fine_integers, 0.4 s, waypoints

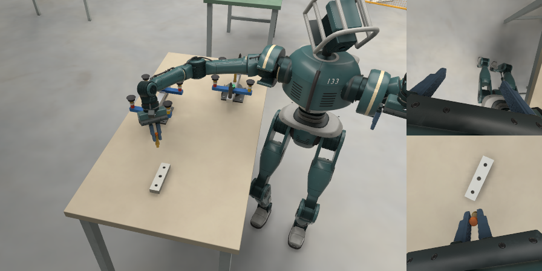R 519 -508 139, 21 27 -94, 80 -60 1, 13. L 289 300 344, 0 0 -100, 0 -100 0, 110. Base. Camera 1315 143 1065, -65 -35 -67, -48 88 1
51900,-50795,13912,-26465,-13208,-4710,1315,28920,29992,34355,31409,6,-7,11000,0,0,0

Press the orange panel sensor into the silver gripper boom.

40668,-59100,19705,-26423,-13208,-4665,32,28914,29993,34364,31413,7,8,11000,-16,-4,0
